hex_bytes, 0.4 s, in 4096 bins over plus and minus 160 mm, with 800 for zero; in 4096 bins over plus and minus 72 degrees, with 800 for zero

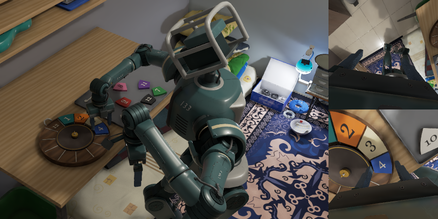R -195 1356 1445, 1 100 0, 89 -1 46, 64. L -28 1025 910, 0 100 0, -21 0 98, 110. Base. Camera 1412, 4 65 76, 100 -6 0

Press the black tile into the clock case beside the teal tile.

983BC17EA80C8004836BC800800800800800800000800800800
